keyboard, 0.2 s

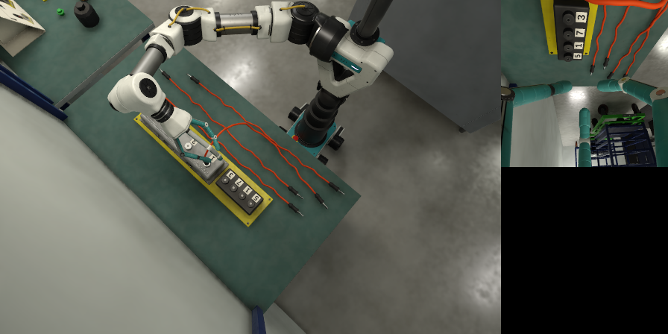R -114 846 254, 55 77 -32, 81 -39 45, 39, tips 0 -26 200, 23 13 199, -22 13 200. Camera 1141, 0 97 25, 100 0 0

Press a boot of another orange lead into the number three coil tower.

> d28 f2 s16 k5 q6 j2
